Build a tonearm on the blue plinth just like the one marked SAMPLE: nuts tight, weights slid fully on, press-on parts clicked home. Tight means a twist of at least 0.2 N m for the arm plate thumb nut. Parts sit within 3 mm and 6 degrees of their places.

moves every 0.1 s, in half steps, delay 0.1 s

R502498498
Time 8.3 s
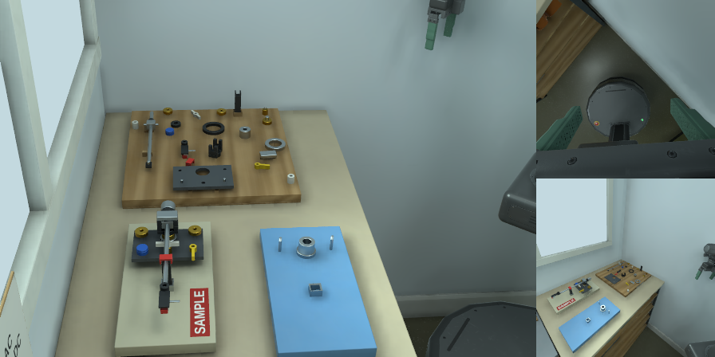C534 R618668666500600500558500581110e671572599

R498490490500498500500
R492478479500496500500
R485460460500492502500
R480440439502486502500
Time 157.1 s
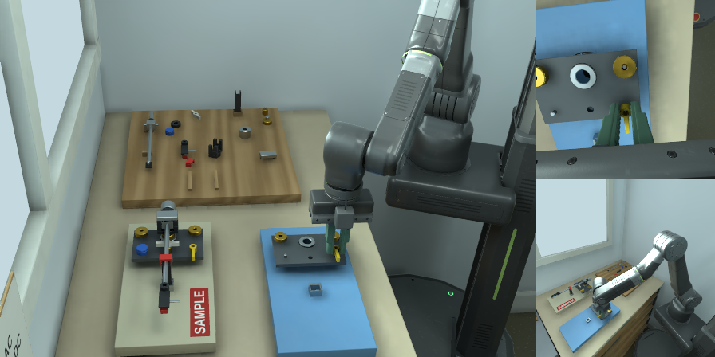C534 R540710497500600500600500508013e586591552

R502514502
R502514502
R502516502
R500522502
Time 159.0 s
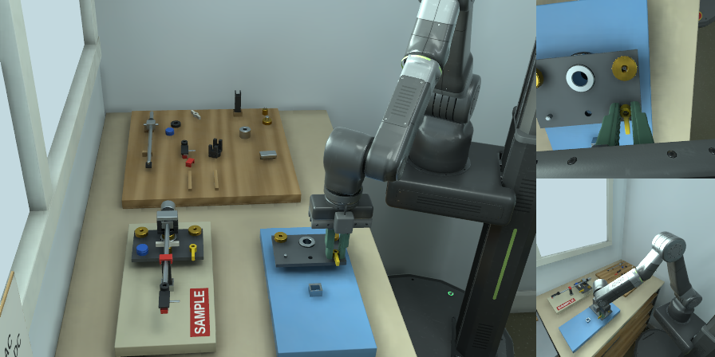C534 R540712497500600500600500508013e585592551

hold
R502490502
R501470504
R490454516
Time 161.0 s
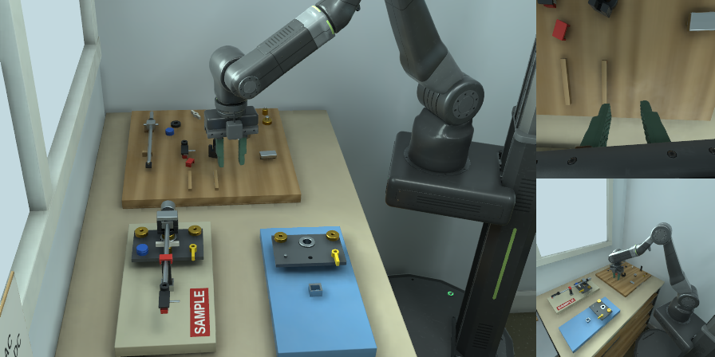C534 R484706570500600500597500525036e556591584

R426506601500494500500
R425506603502494502500
R428506601502494502500
R428506601500494500500
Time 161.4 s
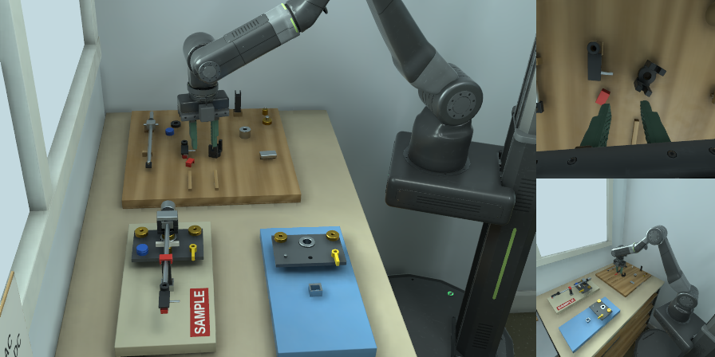C534 R467708592500600500596500530036e544598593

R426508601500492500500
R429508595
R437510587500494502500
R453516566
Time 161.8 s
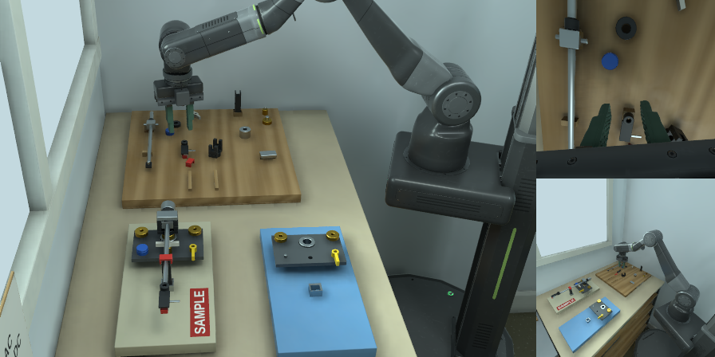C534 R451710614501600500594500534036e533608603

R476526538
R491524514
R499512504502500500500
hold
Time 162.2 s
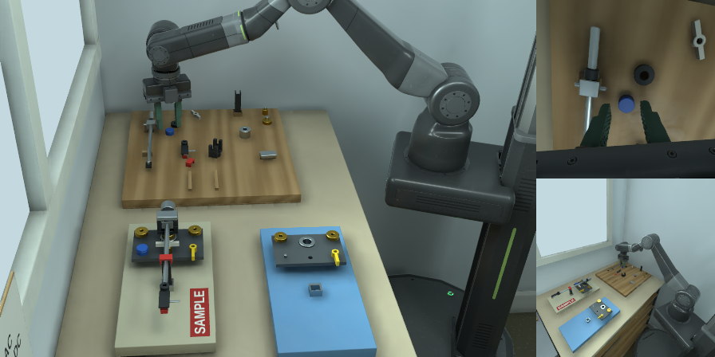C534 R444715624500600499593500536036e526616608

hold
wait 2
R504498499
hold
hold
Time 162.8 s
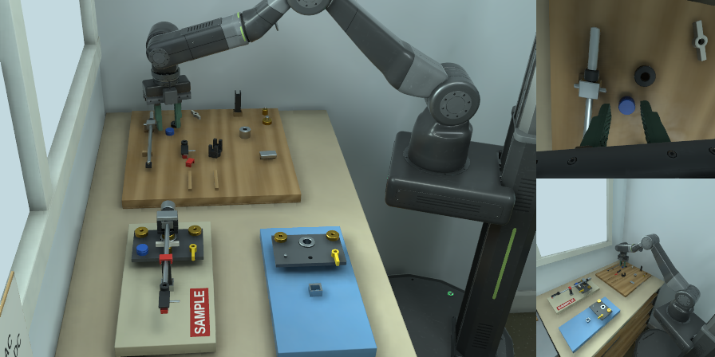C534 R444715623500600500593500536036e526616608

hold
R504506503
R504516503
R504518503
R502514500
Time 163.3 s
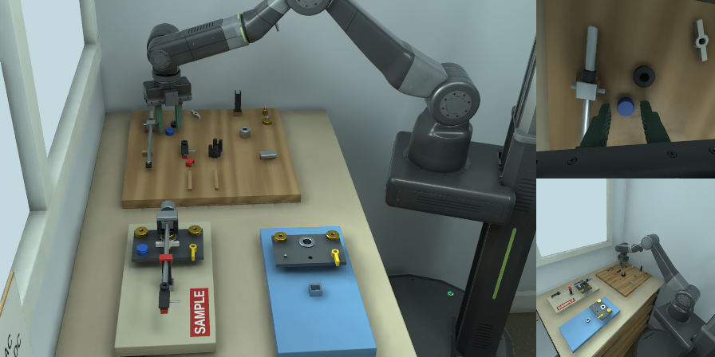C534 R445717624500600500593500536036e526617608

R502506500
hold
R502498500500498500464
hold
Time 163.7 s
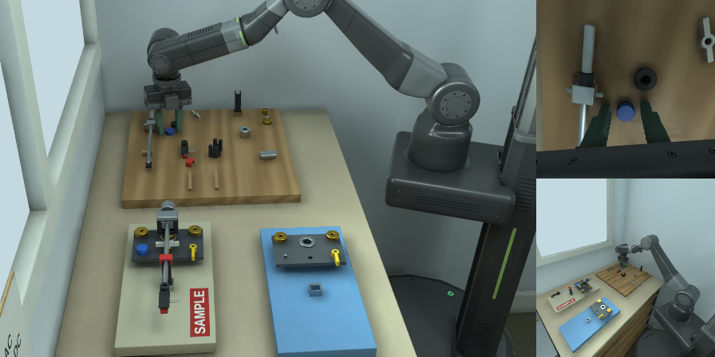C534 R445719624500600500593500536036e525618608

hold
hold
hold
hold
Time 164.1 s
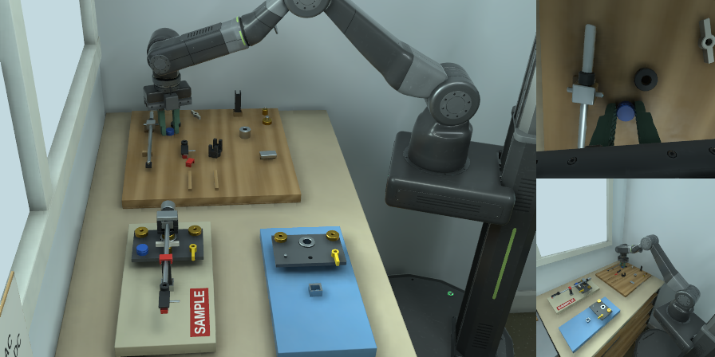C534 R445719624500600500593500537021e525618608

hold
hold
R504478499
R508458491
R521450468
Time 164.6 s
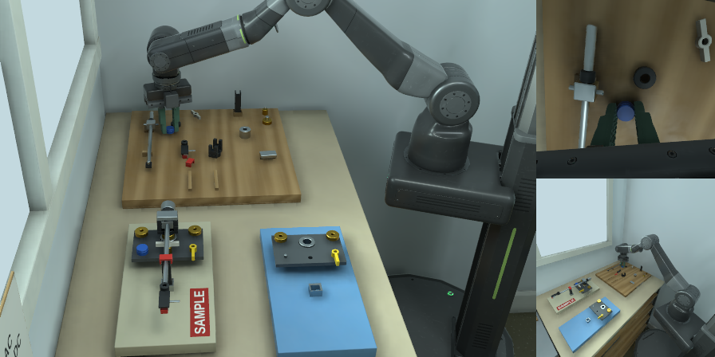C534 R445716623500600500593500537021e526617608

R535456440
R549470414
R558486400500502500500
R561492394
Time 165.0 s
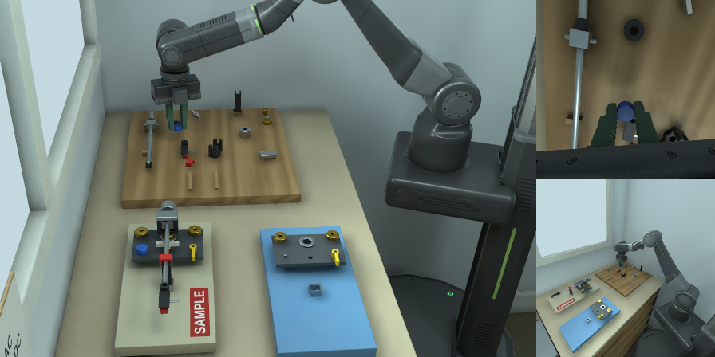C534 R453709609500600500593500537021e533608602

R561492394
R563492395
R563492393
R562492392
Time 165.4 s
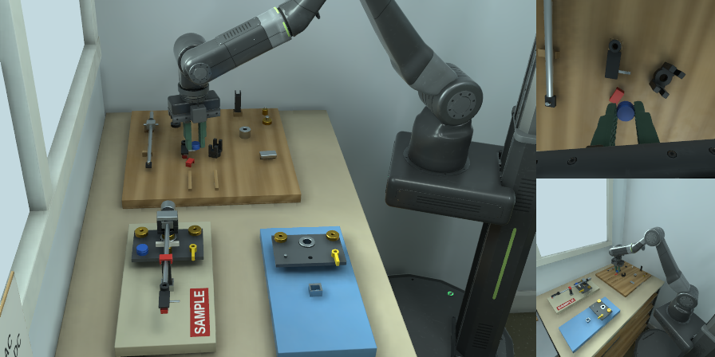C534 R468708582500600500593500536021e545598588

R561494394
R561492394
R563492395
R563492395
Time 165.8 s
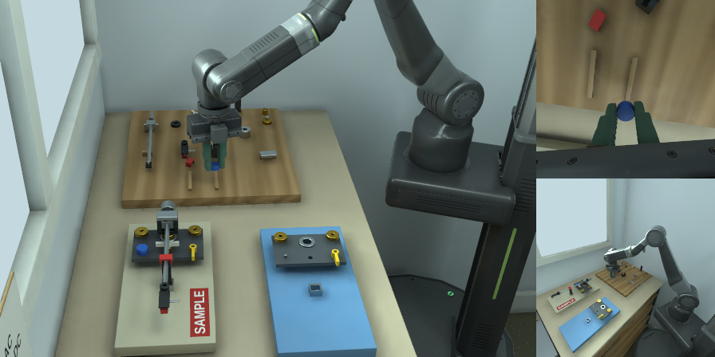C534 R479707561500600501593500536021e552595580

R561492394498502500500
R561492394
R561492394
R563492395500500500500
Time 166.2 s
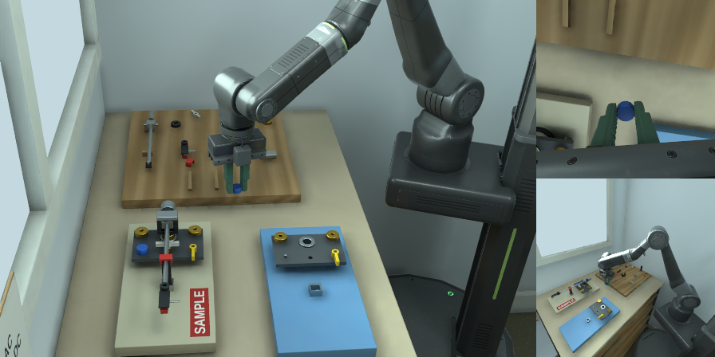C534 R492705538500600500594500535021e560593570

R563492395
R561492394
R559492396
R558494400
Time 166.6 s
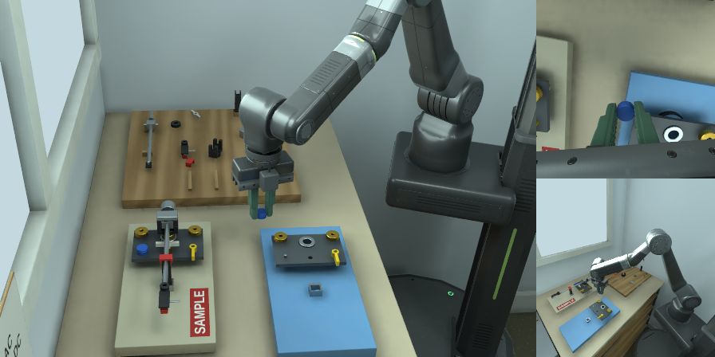C534 R505704514500600501594500535021e568594560

R554494409
R541494433
R527496459
R512498480
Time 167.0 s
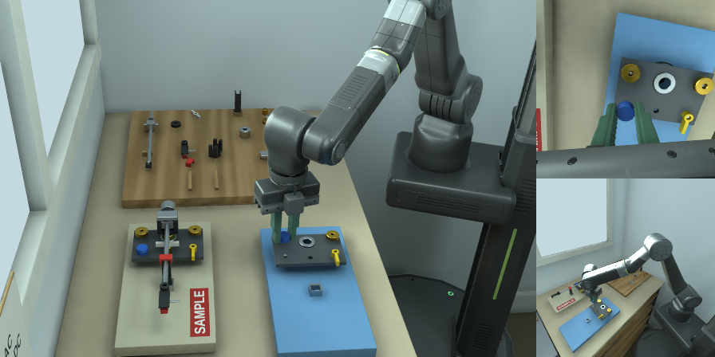C534 R515703497500600501594500535021e573597551

hold
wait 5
R500498502
hold
hold
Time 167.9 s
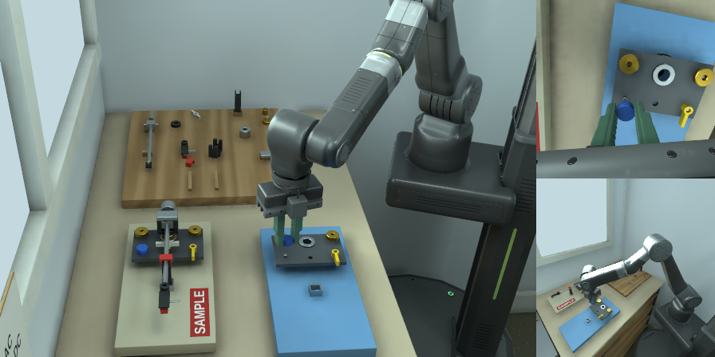C534 R516703495500600500594500535021e574597550

hold
R502516502
R502532502
R500532502
R502524502
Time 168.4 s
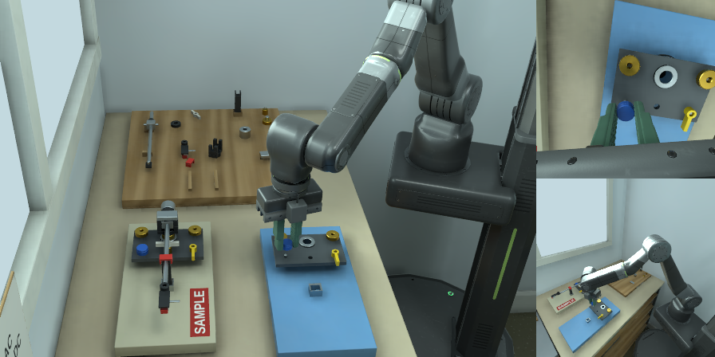C534 R516707495500600500594499535021e573599548

R502518502
R502514502
R502514502
R502514502
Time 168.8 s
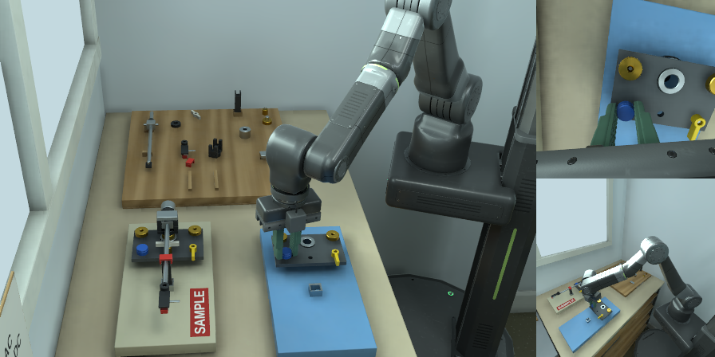C534 R516711495500600500594499535021e572600547

R502514502
R502518502
R502520502
hold
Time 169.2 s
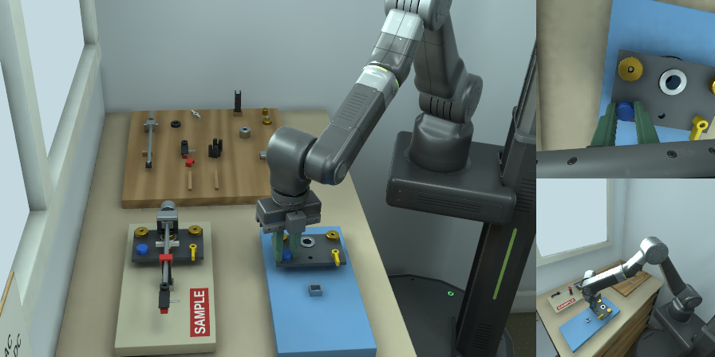C534 R516712495500600500594500535021e572601547

hold
R502512502
R502504502
R502498502
R502492502
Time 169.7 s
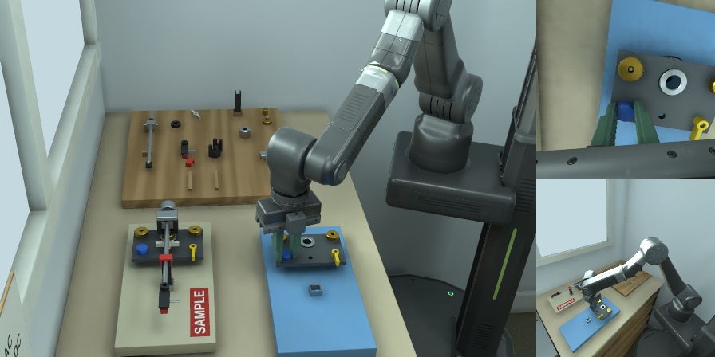C534 R516712495500600500594500535021e572601547

hold
R502490502
hold
hold
R502490502500502500511
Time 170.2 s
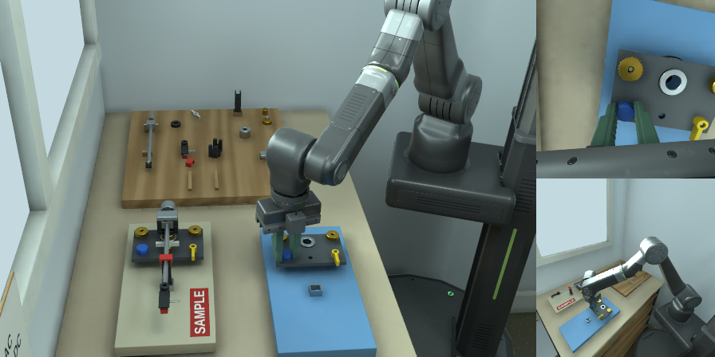C534 R516712495500600500594500535021e572601547

hold
hold
hold
R502492502
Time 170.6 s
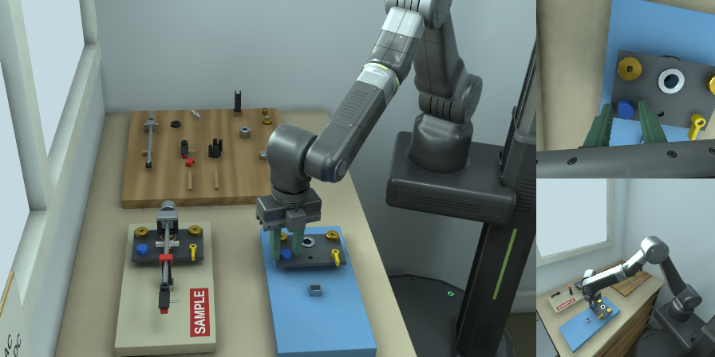C534 R516710495500600500594500534032e572600548

R501472504
R500460520
R498466549
R496482579500498500509
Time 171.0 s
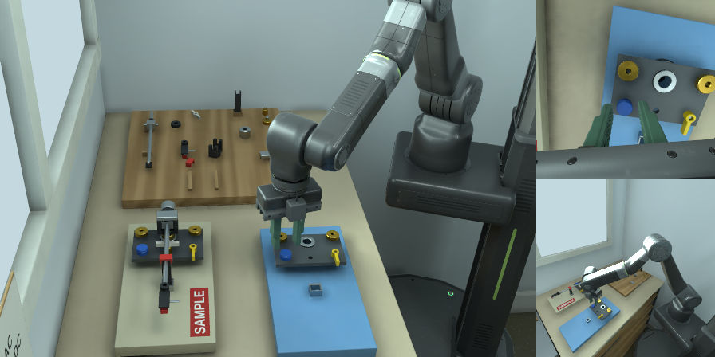C534 R515705498500600500594500534032e573598550

R494496605
R493506621
R494508625
R494508625
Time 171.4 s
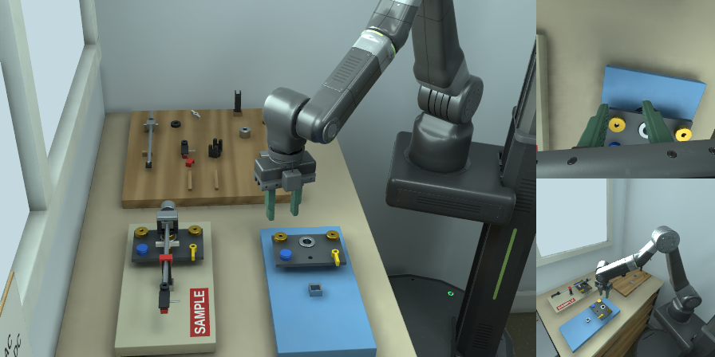C534 R514705525500600500594500535041e574588565

R494508625
R494508625
R494508625
R494508625
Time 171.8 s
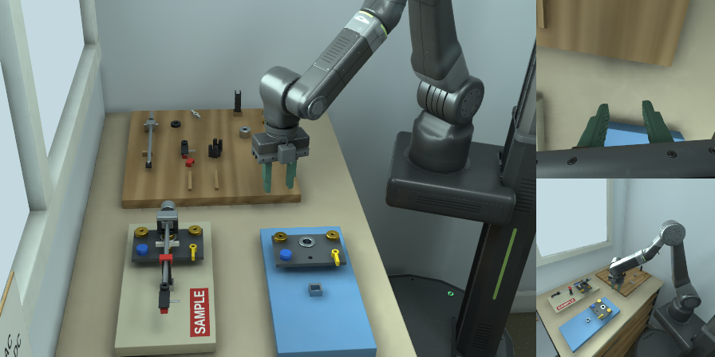C534 R512707548500600500594500535041e574584575

R494508625
R494508625502498500500
R492508625
R492508625
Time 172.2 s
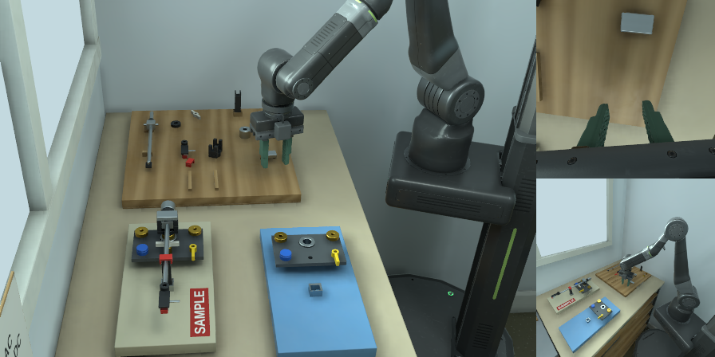C534 R511709579500600500593500536041e572581589

R492508625500500500500
R494508625
R492508625
R492508625
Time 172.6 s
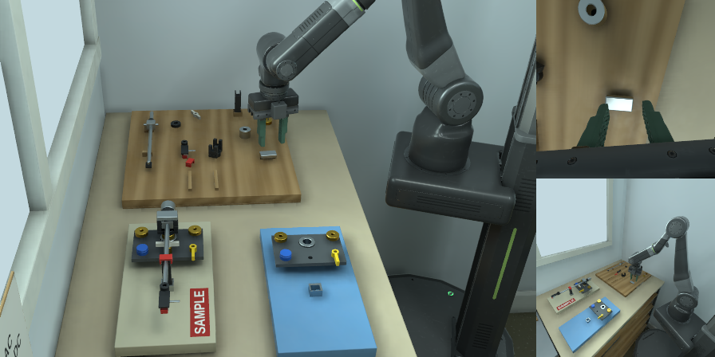C534 R509711603500600499593500536041e569581598

R492508625
R492508623502498500500
R492508617
R494506597
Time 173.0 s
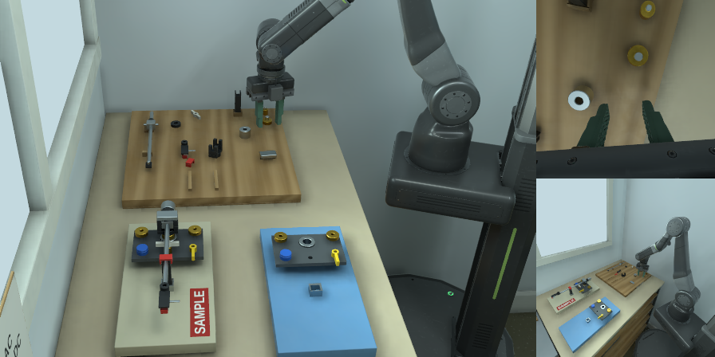C534 R508713632500600499593500537041e563583613

R496504569
R498502538
R499500516
hold
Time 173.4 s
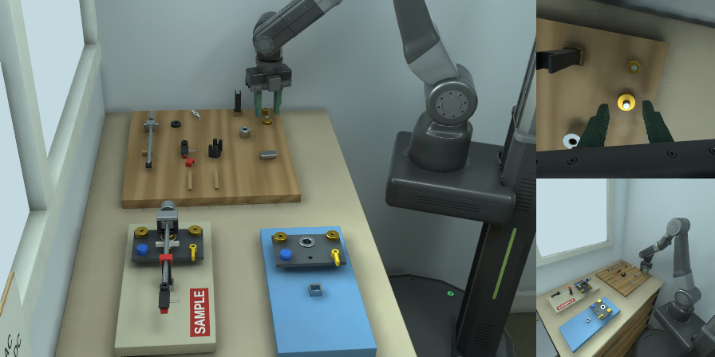C534 R507714642500600500593500537041e562584617

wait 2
R502498498
hold
R503498496
R503498496
hold
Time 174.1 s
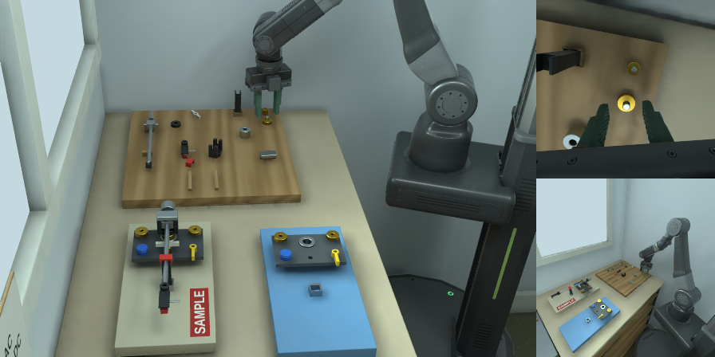C534 R507714642500600500593500537041e562584617

hold
R504512501
R504526503
R502528502
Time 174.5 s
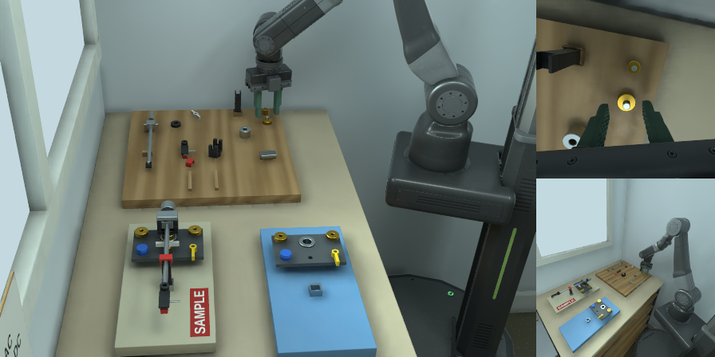C534 R507714642500600500593500537041e561585617

R502522500
R504512499
hold
hold
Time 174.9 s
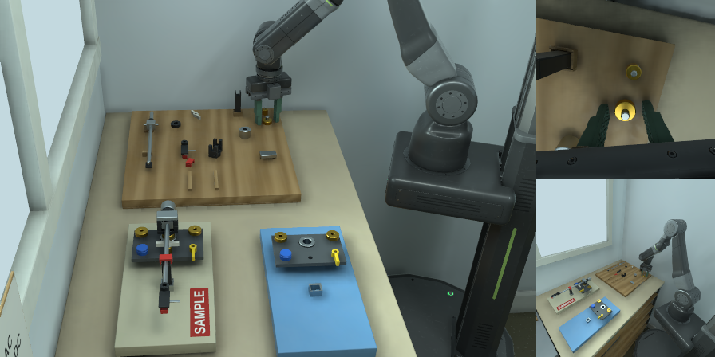C534 R507720642500600500593500537041e557587618

R500498500500500500460
hold
hold
hold
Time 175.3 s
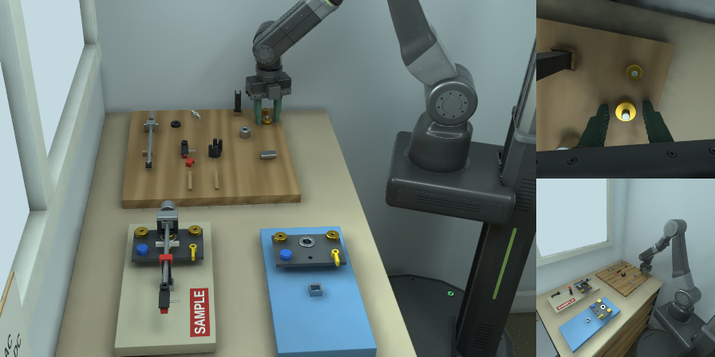C534 R507720642500600500593500537033e557587618

hold
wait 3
R502478498
R502456498
R504440493
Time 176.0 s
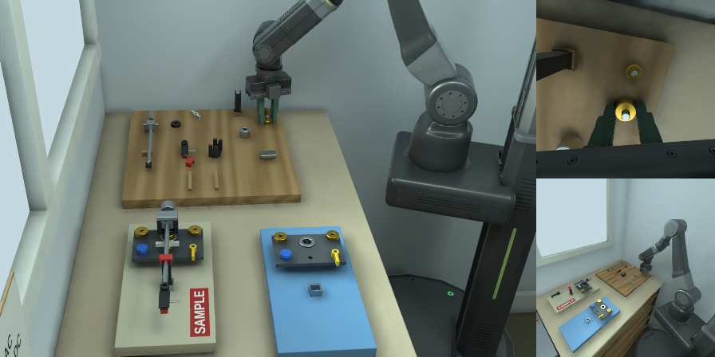C534 R507718642500600500593500537025e559586618

R504434480
R507438457
R512450431
R516472403
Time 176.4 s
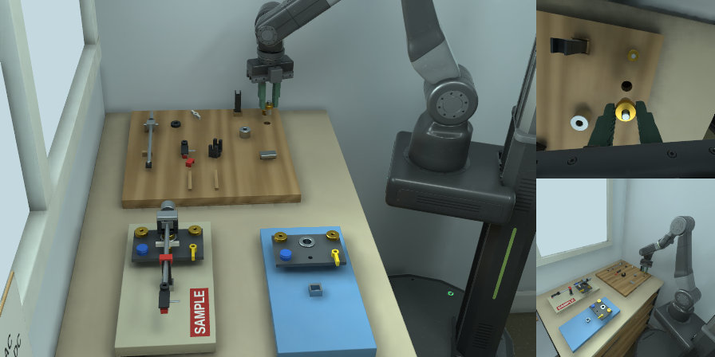C534 R508705638500600500593500537025e569580614

R518488385
R520496377
R520496375
R520498375498502500500
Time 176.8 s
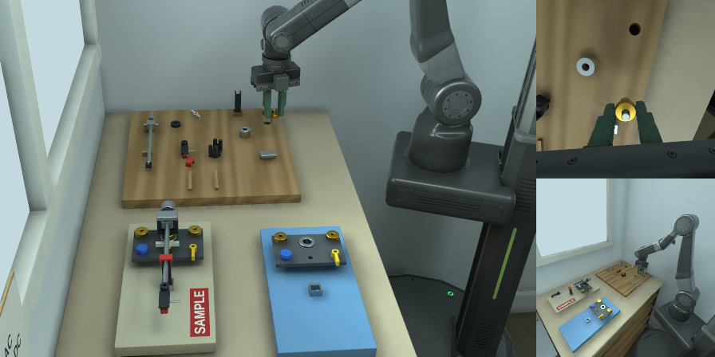C534 R511701614500600501593500537025e576577605

R520498377
R520498377
R520498375
R520498375
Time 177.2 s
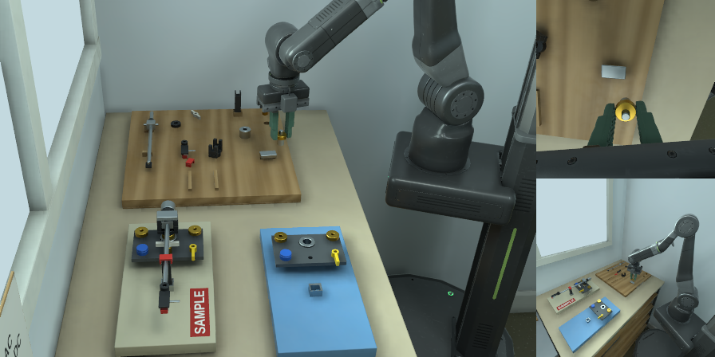C534 R515701587500600501593500536025e580577595

R520498375
R520498375
R520498377
R518498377
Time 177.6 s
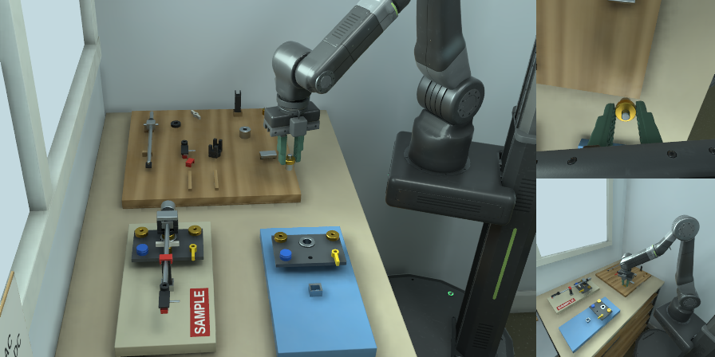C534 R519700560500600500593500536025e582578585

R518498377498502500500
R520498377
R520498377
R519498381
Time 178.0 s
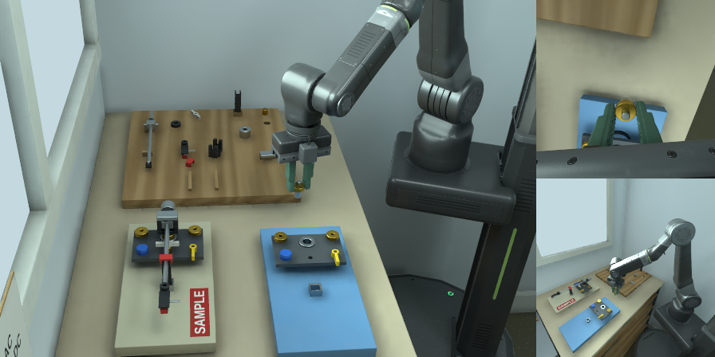C534 R523700533500600500594499535025e582582573

R516498393
R511498420
R507498448
R503498476
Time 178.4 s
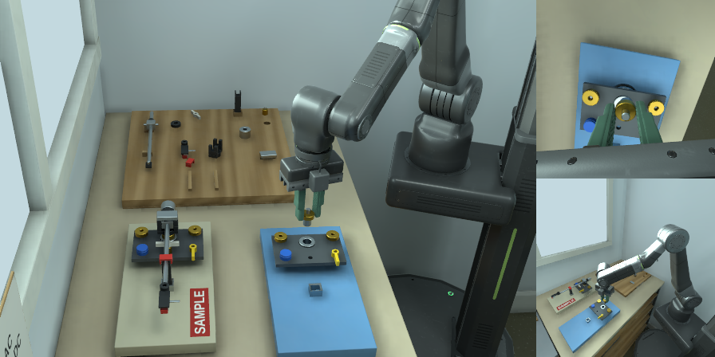C534 R527700509501600500594499535025e582588560

R501498494500500502500
hold
R502500502
R502502502
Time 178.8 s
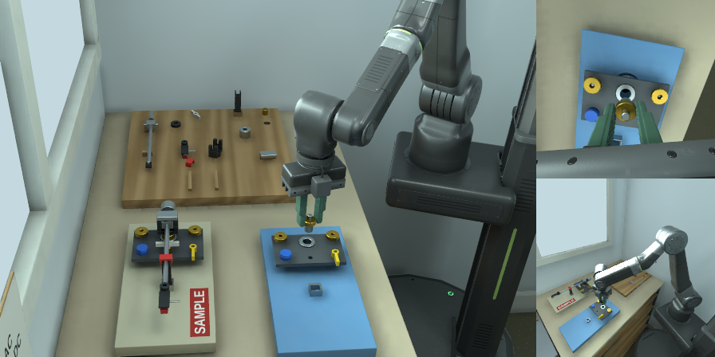C534 R527700507500600500594500535025e582588560

R502516502
R500530502
R500532502
R500524502
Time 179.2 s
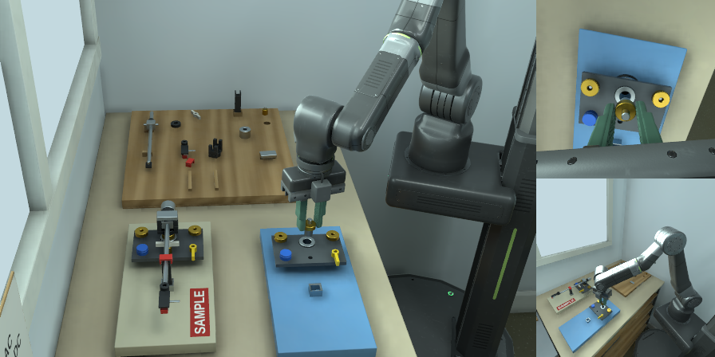C534 R527703507500600500594500535025e581589558

R502520502
R502520502
R502520500
R502518500
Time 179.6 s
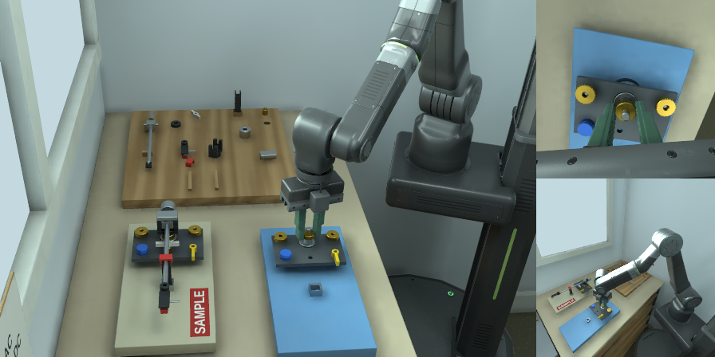C534 R527709507500600500594500535025e579591556

R502510500
hold
hold
R502500500500500498511
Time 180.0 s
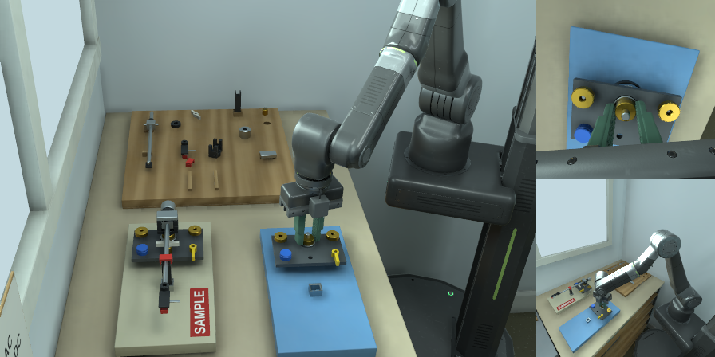C534 R527711507500600500594500535025e579592555

hold
hold
hold
hold
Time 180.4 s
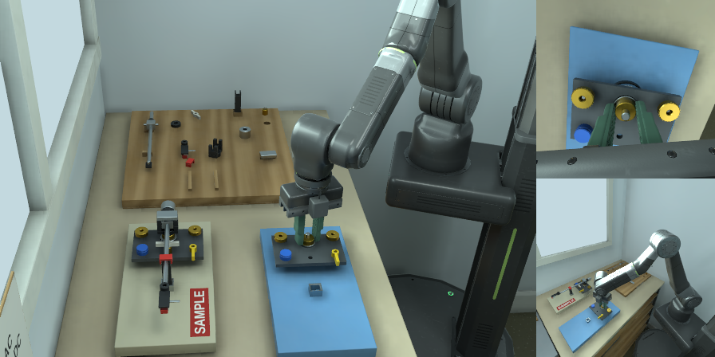C534 R527711507500600501594499535033e578592555

hold
R502486502
R499466504
R499448514
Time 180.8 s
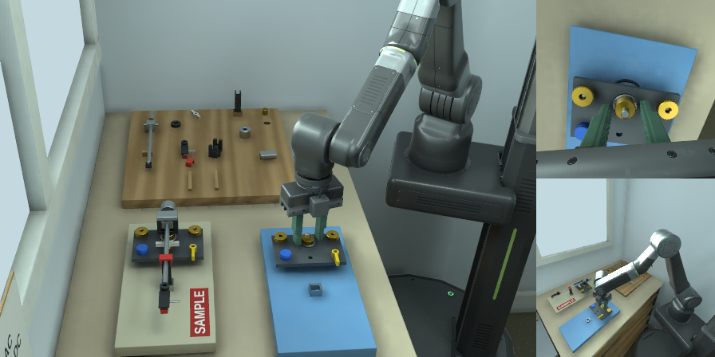C534 R527709507501600500594499535036e579592555

R496440530
R491452561500500500494
R485478599
R482498623
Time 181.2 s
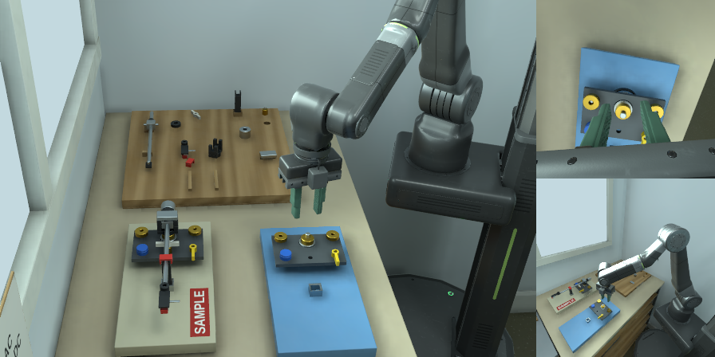C534 R525699517500600500594500535036e582586563

R483506631
R483508631
R482508633
R482508633
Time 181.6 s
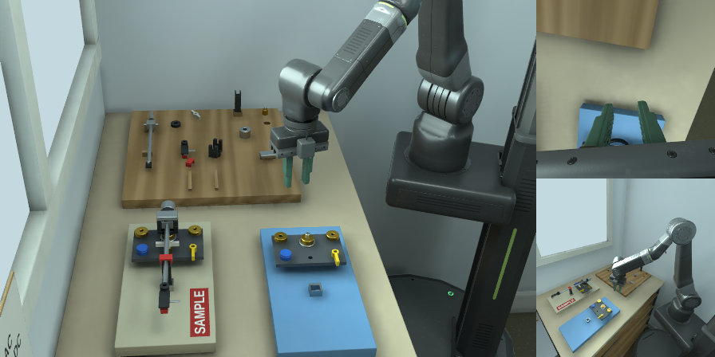C534 R521701548501600500594499535030e581580580

R482510633
R480510633
R480510633500498500500
R482508633
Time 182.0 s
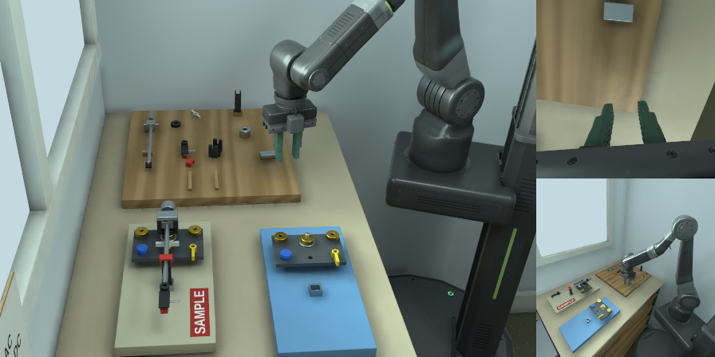C534 R517703573501600500594500535030e580578588

R482508633
R480508633
R480508633
R480508633
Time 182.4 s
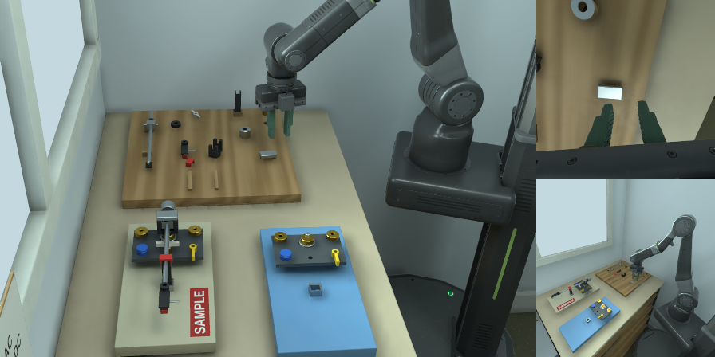C534 R513705602501600499593500536030e576578599

R480510633
R480510633
R480508635
R483510629502498500500
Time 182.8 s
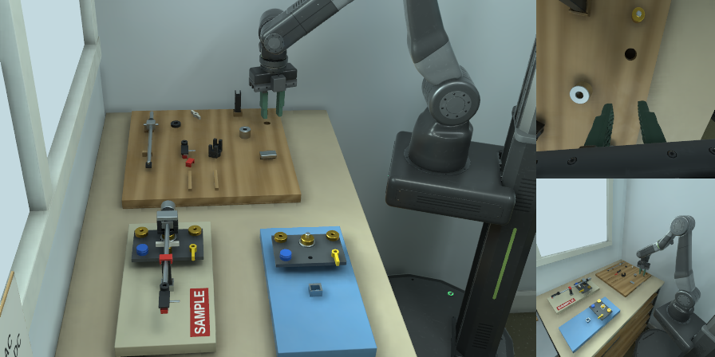C534 R509707631501600499593500536030e570580610

R483512617
R487518589
R491528553
R495526522
